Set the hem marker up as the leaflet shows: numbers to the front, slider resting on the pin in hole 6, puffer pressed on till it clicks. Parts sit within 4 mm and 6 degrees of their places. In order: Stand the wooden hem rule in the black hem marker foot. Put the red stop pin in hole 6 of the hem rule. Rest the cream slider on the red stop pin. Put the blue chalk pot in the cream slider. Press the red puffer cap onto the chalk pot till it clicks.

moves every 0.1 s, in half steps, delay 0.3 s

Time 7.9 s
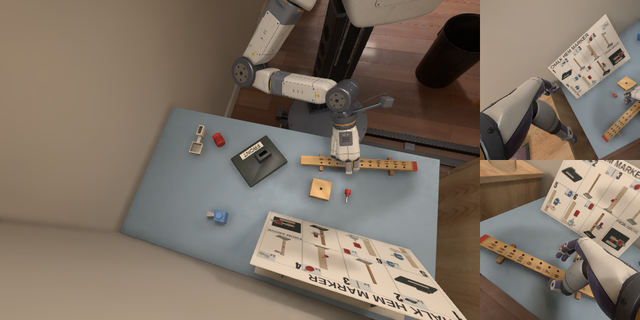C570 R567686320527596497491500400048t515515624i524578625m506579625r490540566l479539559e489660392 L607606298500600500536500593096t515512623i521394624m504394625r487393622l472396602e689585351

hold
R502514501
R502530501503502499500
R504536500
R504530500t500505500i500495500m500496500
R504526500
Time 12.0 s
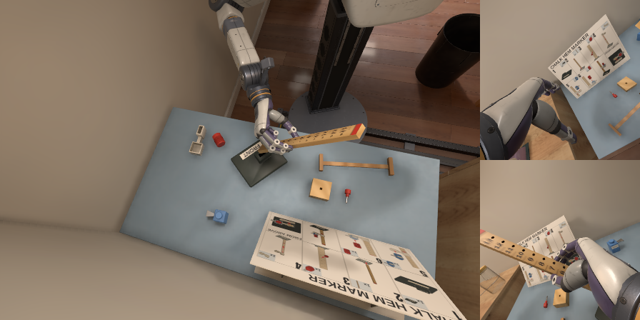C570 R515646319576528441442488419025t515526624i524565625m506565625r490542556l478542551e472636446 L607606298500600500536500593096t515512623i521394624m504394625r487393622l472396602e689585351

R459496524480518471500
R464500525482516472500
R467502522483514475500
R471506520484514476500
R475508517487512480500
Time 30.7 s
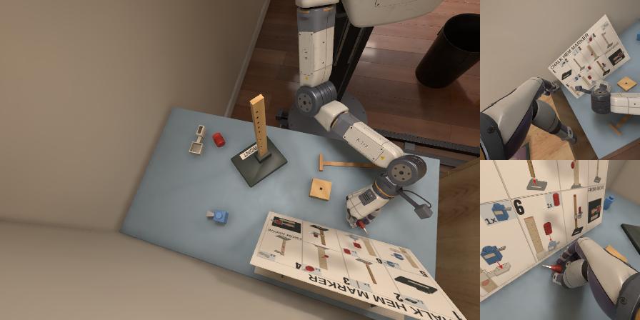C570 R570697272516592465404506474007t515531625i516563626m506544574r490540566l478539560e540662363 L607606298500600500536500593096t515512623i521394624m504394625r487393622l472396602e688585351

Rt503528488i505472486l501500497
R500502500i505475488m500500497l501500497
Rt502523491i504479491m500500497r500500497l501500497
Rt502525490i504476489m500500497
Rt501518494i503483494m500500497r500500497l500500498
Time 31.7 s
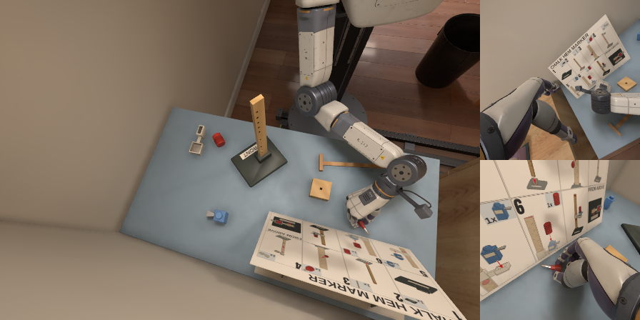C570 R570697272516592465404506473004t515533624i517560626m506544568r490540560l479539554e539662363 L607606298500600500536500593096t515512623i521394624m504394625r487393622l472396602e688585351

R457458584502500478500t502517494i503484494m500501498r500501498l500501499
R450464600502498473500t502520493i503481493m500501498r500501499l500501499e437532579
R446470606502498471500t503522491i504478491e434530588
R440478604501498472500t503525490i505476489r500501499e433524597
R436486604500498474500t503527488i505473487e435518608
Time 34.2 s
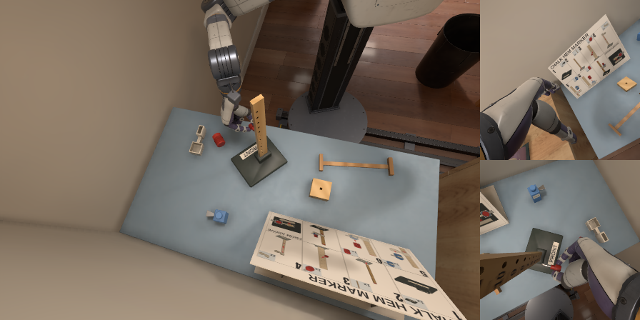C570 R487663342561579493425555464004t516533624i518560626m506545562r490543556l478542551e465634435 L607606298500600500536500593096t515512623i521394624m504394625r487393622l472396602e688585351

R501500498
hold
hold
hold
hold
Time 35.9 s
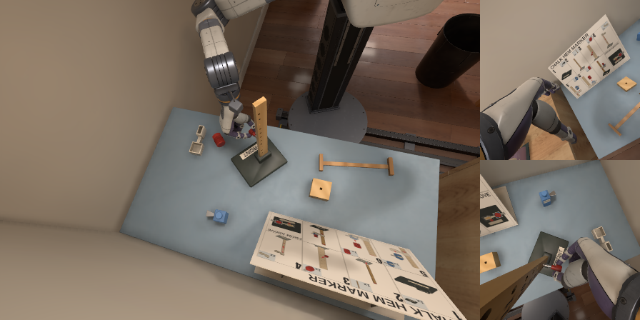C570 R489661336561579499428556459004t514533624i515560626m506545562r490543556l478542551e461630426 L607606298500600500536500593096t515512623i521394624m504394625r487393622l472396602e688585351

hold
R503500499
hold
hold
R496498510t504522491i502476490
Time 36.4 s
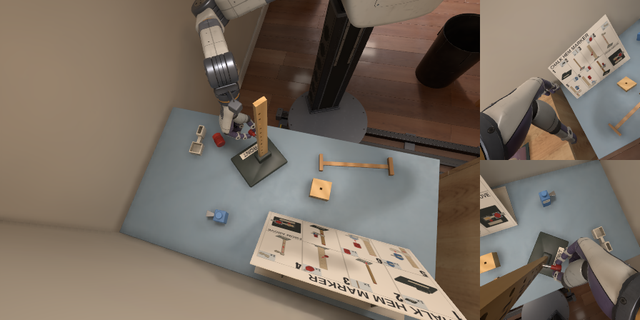C570 R488661336561579499428556459004t515534624i518560626m506545562r490543556l478542551e461630426 L607606298500600500536500593096t515512623i521394624m504394625r487393622l472396602e688585351

R491498518t505525490i503473488
R492500516t505524490i502476489
Rt504515495i499483494
Rt503513496i502487496
R498500499
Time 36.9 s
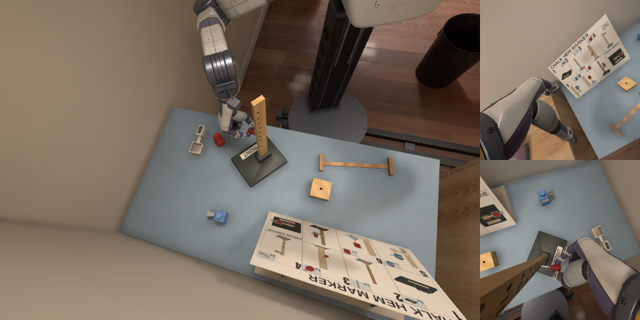C570 R487661338562579499428556458003t515534624i518560626m506545562r490543556l478542551e462631428 L607606298500600500536500593096t515512623i521394624m504394625r487393622l472396602e688585351

Rt499513496
Ri502486495
hold
R501500498498496499500
R500502496495490497500
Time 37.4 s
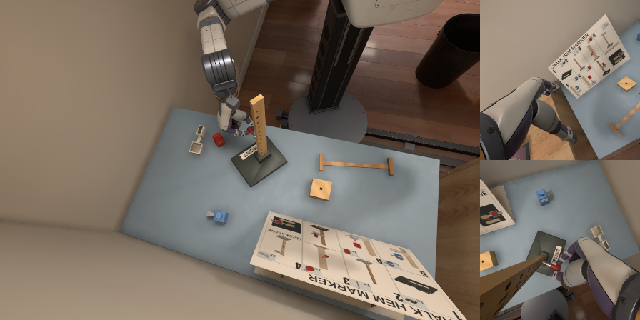C570 R487661338562579499428556458004t517533624i516560626m506545562r490543556l478542551e462631429 L607606298500600500536500593096t515512623i521394624m504394625r487393622l472396602e688585351

R501502494496488495500
R504502490
R506500490
R506500490
R507500493
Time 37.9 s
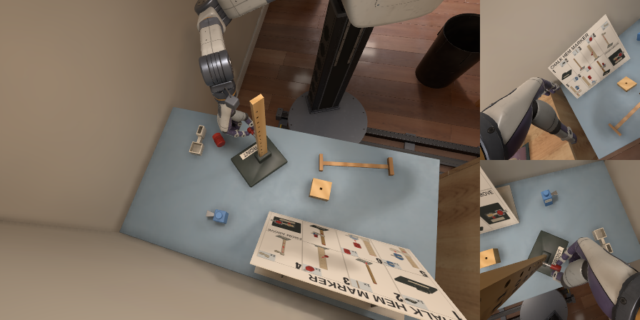C570 R487661338563577501432556453004t517533624i516560626m506545562r490543556l478542551e463632429 L607606298500600500536500593096t515512623i521394624m504394625r487393622l472396602e688585351

R504500493
hold
hold
hold
R505500496
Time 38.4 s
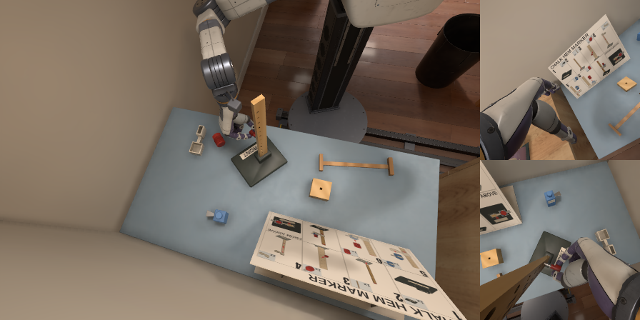C570 R489661335563577501432556453004t517533624i516560626m506545562r490543556l478542551e462631427 L607606298500600500536500593096t515512623i521394624m504394625r487393622l472396602e688585351

R509500489498500499500
R511500483t498513495
R509500485498502499500
R507500488
R505500491t500510497i502490497
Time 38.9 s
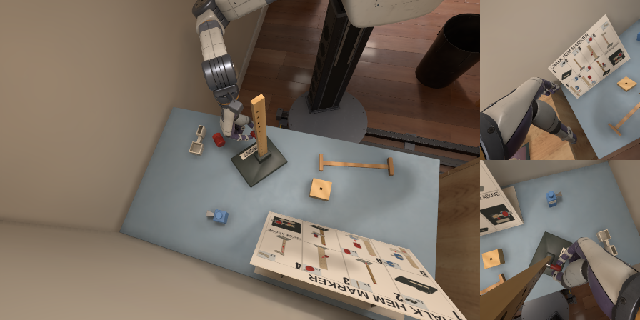C570 R490661334564577500432556453004t517533624i516560626m506545562r490543556l478542551e461631426 L607606298500600500536500593096t515512623i521394624m504394625r487393622l472396602e688585351

R503500495t501503499i501497499
Rt501499500i500501500
Rt501497500i499503500
Rt500495500i499505500
Rt500489500i500511499m500499505r500498504l501498503
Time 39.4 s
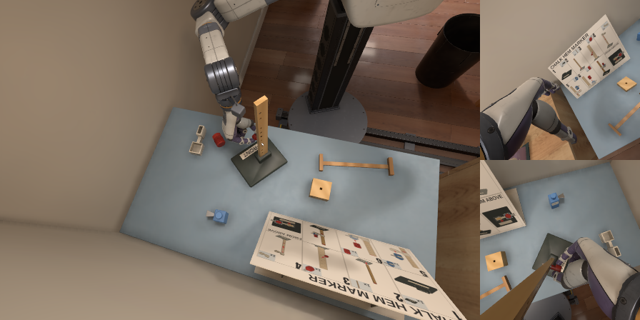C570 R491661332564577499432556453006t516532624i516561626m506545562r490543556l478542551e460630423 L607606298500600500536500593096t515512623i521394624m504394625r487393622l472396602e688585351

Rt500492500i500509499m500499504r500499503l501497504
Rt500495500m500499508r500498507l500499504
Rt499499500i499501500m500499507r500499504l501498504
Rm500500506
Rm500500504r500500502l501499503
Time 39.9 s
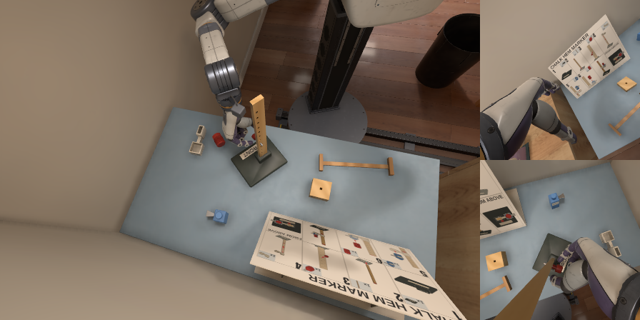C570 R491661332564577499432556453020t516522624i515571625m506544566r490541559l478540554e460630423 L607606298500600500536500593096t515512623i521394624m504394625r487393622l472396602e688585351

Rr500500502
Ri501499500r500500502
Rr500500502l500500502
R498498499r500500502
R493492500
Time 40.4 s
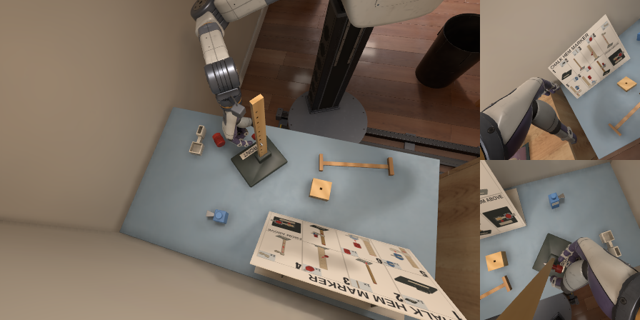C570 R491661332564577499432556453021t515522624i515572625m507543574r490540564l479539558e460630423 L607606298500600500536500593096t515512623i521394624m504394625r487393622l472396602e688585351

R487486502
R483480501
R483478501
R488484500
hold
hold
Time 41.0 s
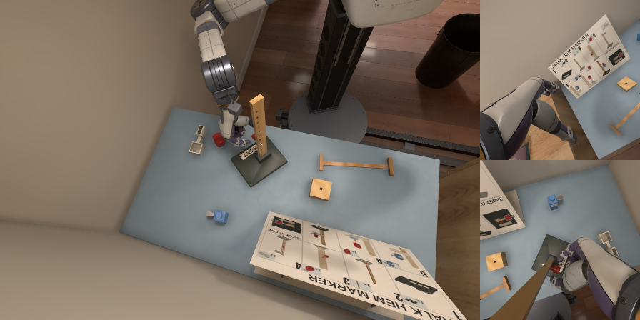C570 R489659332564577499432556453020t515522624i515571625m506543574r490540566l479539560e460630423 L607606298500600500536500593096t515512623i521394624m504394625r487393622l472396602e688585351

hold
Rt500499501i500502501m500500501
Rt500492502i501510502m499501512
Rt500480502i501522502m498513534
Rt500472499i504525500m497541547
Rt500474497i506523497m500560538
Ri507514497m502546518
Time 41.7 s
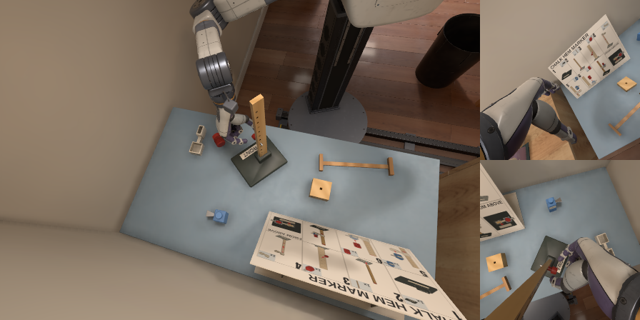C570 R488657332564577499432556453024t515520625i516574626m506543577r490540566l479539560e460630423 L607606298500600500536500593096t515512623i521394624m504394625r487393622l472396602e688585351

Rm503528502
Rm501510499
hold
R496502500498496499500t500511501i500488500m500488500
R490502501496490500500m500488500
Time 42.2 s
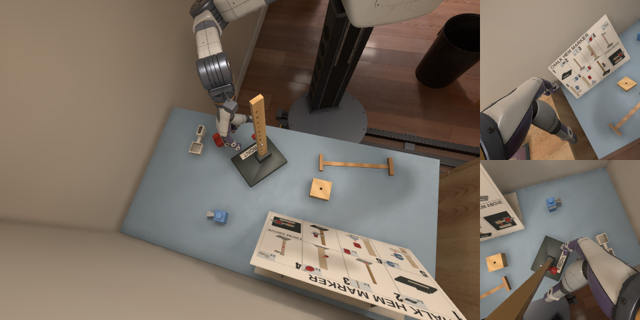C570 R488657332564577499432556453096t515489623i523604625m506601626r490540566l479539560e460630423 L607606298500600500536500593096t515512623i521394624m504394625r487393622l472396602e688585351

R483502501493482503500t500515501i500489500m500488500
R478504501491474504500t500512500i500491500m500489500
R474506500488466504500t500505500i500494500m500495500
R467508501485458505500t500505500m500495500
R461508502484454507500t500504500
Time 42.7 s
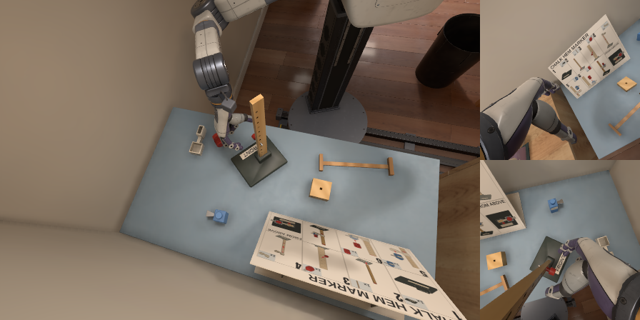C570 R486657332564577501435555447078t515500624i523592625m506594625r490540566l479539560e461630424 L607606298500600500536500593096t515512623i521394624m504394625r487393622l472396602e688585351

R457510501481448507500t501514499i500496500m500494499r500500498l500501498e499496506
R457512501481446507500t500504500m500497500r499500500l500501500
R456512503481444507500t500498500i500499500m500499500r500500501
R457512504481444507500r500500501
R457514504479444508500
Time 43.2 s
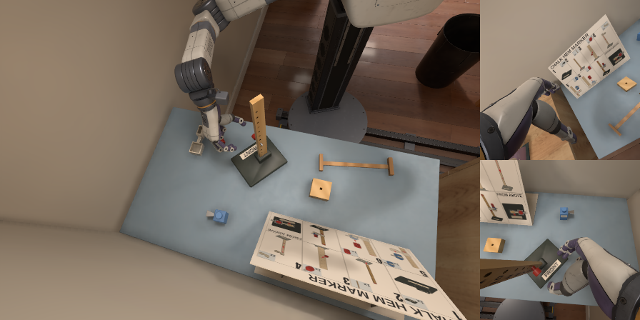C570 R477659333557581514457544421060t515511624i523585625m506586625r490540566l479539559e461631426 L607606298500600500536500593096t515512623i521394624m504394625r487393622l472396602e688585351

R457516504479444508500l501499500
R459516505479446508500
R461518506480444509500
R461520506480444509500
R461522506479444508500
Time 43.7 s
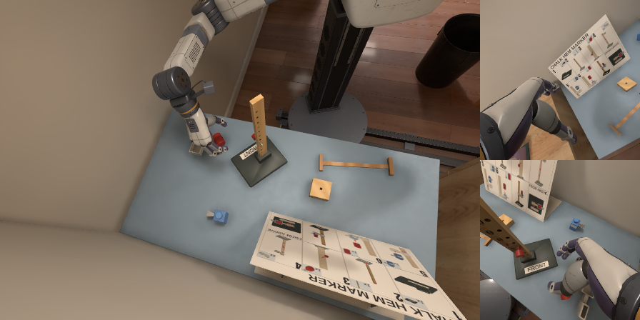C570 R466663334543587524498528404060t515509624i523584625m506584625r490540566l479539560e461631424 L607606298500600500536500593096t515512623i521394624m504394625r487393622l472396602e688586351

R460524508479446508500
R460524508479446508500
R460524508479446508500e490484478
R460524508479444508500e490482475
R459524510480444509500
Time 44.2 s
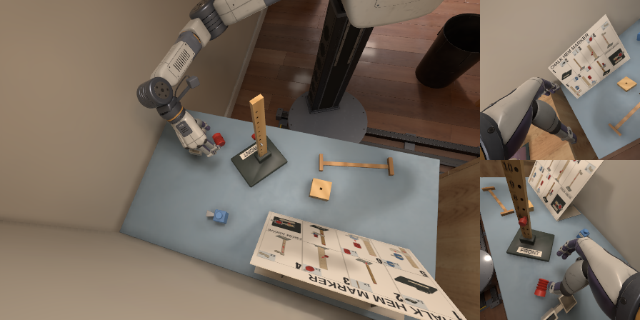C570 R455668336525594524542512410060t515509624i523584625m506584625r490540566l479539560e460630419 L607606298500600500536500593096t515512623i521394624m504394625r487393622l472396602e688586351

R459524510480446509500
R461524509481448507500
R465524507481452507500
R470524507484458507500
R474528508487464506500
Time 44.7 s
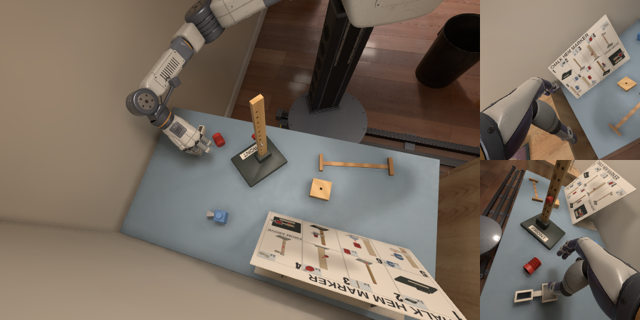C570 R444674337509598515578502438060t515509624i523584625m506585625r490540566l479539560e458627413 L607606298500600500536500593096t515512623i521394624m504394625r487393622l472396602e688585351

R478532505488470504500
R482536503491476504500
R487540502493484503500
R492534502496490502500
hold
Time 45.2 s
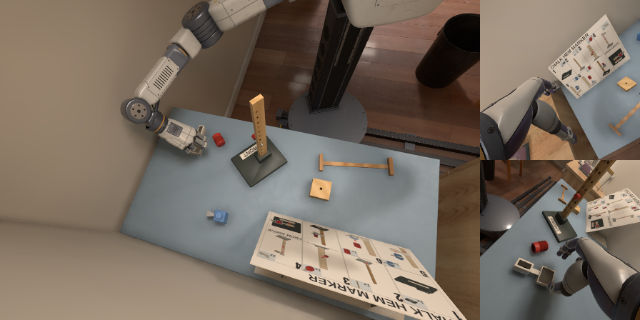C570 R437681339501600503595500468060t515509624i523584625m506585625r490540566l479539560e457625407 L607606298500600500536500593096t515512623i521394624m504394625r487393622l472396602e688585351

hold
R500500500
hold
hold
R500516500
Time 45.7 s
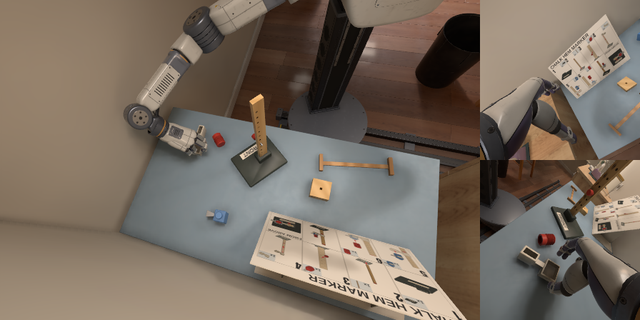C570 R435688339500600500597500476060t515509624i523584625m506585625r490540566l479539560e458627404 L607606298500600500536500593096t515512623i521394624m504394625r487393622l472396602e688585351

R500530500
R501538503
R500532500t500505500i500495500m500495500
R500526500
R500518500t500505500i500495500m500495500
R500510500t500504500i500495500m500495500
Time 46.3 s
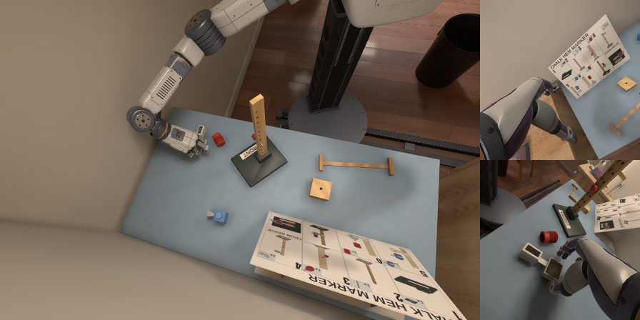C570 R435693339500600500597500476060t515509624i523584625m506584625r490540566l479539560e459629402 L607606298500600500536500593096t515512623i521394624m504394625r487393622l472396602e688585351

R500504500t500504500i500495500m500495500
Rt500504500i500495500m500495500
Rt500504500i500495500m500495500
Rt500504500i500495500m500495500
Rt500499500i500498500m500495500
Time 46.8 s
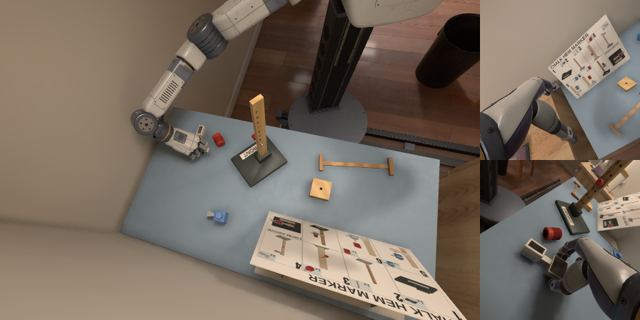C570 R435696339500600500597500476046t515515624i523577625m506577625r490540566l479539560e460630401 L607606298500600500536500593096t515512623i521394624m504394625r487393622l472396602e688585351

Rt500504500m500499500
Rt501513498i500495499m500496499r500500498l500501498
Rt501522495i499492498m500493497r500500497l500500497
Rt501523495i499490498m500491497l501500497
Rt501523494i499488497m500488496r500500497l501500497
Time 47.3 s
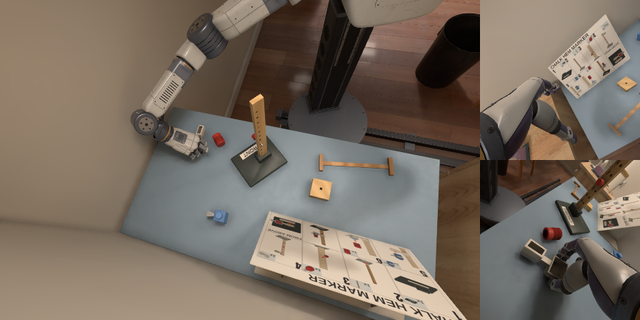C570 R435696339500600500597500476041t515517625i523572625m506572626r490540566l479539560e460630401 L607606298500600500536500593096t515512623i521394624m504394625r487393622l472396602e688585351

R500490500t502522495r500500497
R503474499500502500500l500500498
R509454496500504500500r500500497l500500498
R516438493501506498500e488476528
R525422490501512498500r500501497l500501498
